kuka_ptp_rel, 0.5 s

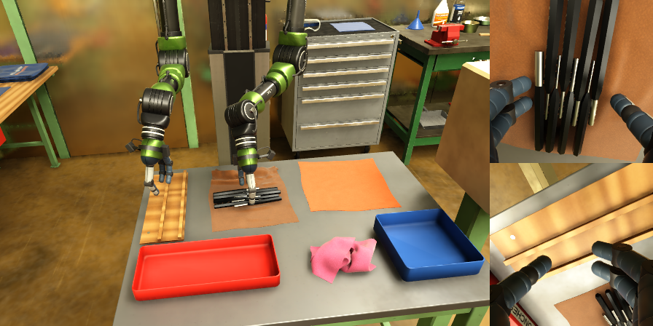R joints -3 4 93 -12 -58 -161, 557 -213 952, 0 0 -100, -98 22 0, 41, tips 0 -29 145, 12 29 146, -12 28 146. L joints -29 5 81 -30 -58 -128, 505 39 887, -1 0 -100, 98 22 -1, 82, tips 0 50 146, 12 -49 147, -12 -49 147. Torso joints 806. Base. Camera 1395 76 1560, -84 -4 -54, -3 100 -4

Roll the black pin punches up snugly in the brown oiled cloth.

R: PTP_REL {A1 -5.18, A2 2.34, A3 -4.93, A4 0.19, A5 2.56, A6 0.09}
R: GRIP(35.8)
R: SET_thumb({thumb_x 0.0, thumb_y -1.3, thumb_z 0.7})
R: SET_index({index_x 0.0, index_y -0.6, index_z 0.3})
R: SET_middle({middle_x 0.0, middle_y 0.7, middle_z 1.3})
L: PTP_REL {A1 4.58, A2 1.89, A3 -1.45, A4 3.86, A5 1.84, A6 -7.22}
L: GRIP(65.8)
L: SET_thumb({thumb_x 0.0, thumb_y -6.1, thumb_z 0.0})
L: SET_index({index_x 0.0, index_y 6.5, index_z 0.0})
L: SET_middle({middle_x 0.0, middle_y 7.5, middle_z 0.0})
